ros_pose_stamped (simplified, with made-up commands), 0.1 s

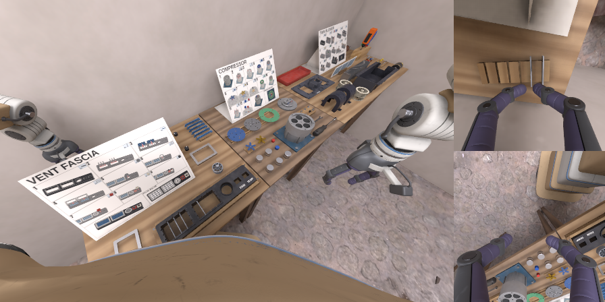R 293 -300 253, 0 0 -100, -9 100 0, 50, tips 0 -34 146, 0 33 147. L 359 627 93, 1 2 -100, -81 59 1, 9, tips 0 13 146, 0 -12 146. Base. Camera 89 7 649, 58 4 -81, 8 -100 0
right_pose: {position: {x: 0.2931, y: -0.3002, z: 0.2527}, orientation: {x: -0.046, y: 0.999, z: -0.001, w: 0.000}}
right_gripper: {position: 0.0499}
right_thumb: {thumb_x: 0.0000, thumb_y: -0.0336, thumb_z: 0.1460}
right_index: {index_x: 0.0000, index_y: 0.0329, index_z: 0.1465}
left_pose: {position: {x: 0.3593, y: 0.6272, z: 0.0932}, orientation: {x: -0.452, y: 0.892, z: 0.007, w: 0.007}}
left_gripper: {position: 0.0086}
left_thumb: {thumb_x: 0.0000, thumb_y: 0.0132, thumb_z: 0.1459}
left_index: {index_x: 0.0000, index_y: -0.0120, index_z: 0.1462}
base: {forward: 0.0000, left: 0.0000, turn_left: 0.000}

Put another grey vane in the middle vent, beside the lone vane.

right_pose: {position: {x: 0.2931, y: -0.3005, z: 0.2525}, orientation: {x: -0.046, y: 0.999, z: -0.001, w: 0.000}}
right_gripper: {position: 0.0498}
right_thumb: {thumb_x: 0.0000, thumb_y: -0.0339, thumb_z: 0.1457}
right_index: {index_x: 0.0000, index_y: 0.0325, index_z: 0.1461}
left_pose: {position: {x: 0.3560, y: 0.6297, z: 0.0551}, orientation: {x: -0.452, y: 0.891, z: 0.018, w: 0.034}}
left_index: {index_x: 0.0000, index_y: -0.0113, index_z: 0.1463}
base: {forward: -0.0001, left: 0.0001, turn_left: 0.001}
